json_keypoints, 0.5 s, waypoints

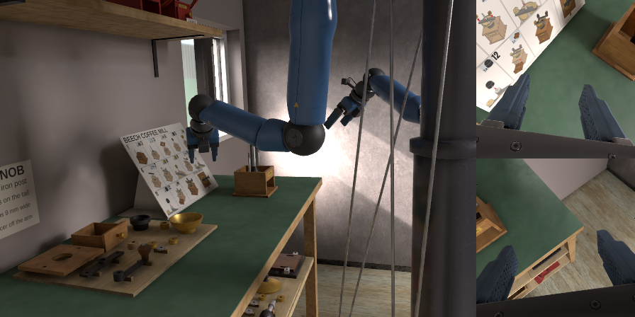R 623 -149 1041, 64 30 -71, 43 -91 0, 94. L 503 394 988, 67 -10 -74, -14 -99 1, 59. Base. Camera -799 655 1219, 94 -27 -18, -29 -96 -6
{"right": {"points": [545.9, -184.9, 1125.7, 598.4, -97.2, 1040.8, 646.9, -200.4, 1040.8]}, "left": {"points": [422.4, 406.1, 1075.9, 497.1, 354.6, 987.9, 508.6, 433.1, 987.4]}, "base": [0.0, 0.0, 0.000]}

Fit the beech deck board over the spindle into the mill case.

{"right": {"points": [546.1, -184.8, 1125.6, 598.6, -97.1, 1040.7, 647.1, -200.3, 1040.7]}, "left": {"points": [312.5, 541.8, 1047.6, 400.1, 523.5, 958.4, 380.2, 600.3, 958.4]}}
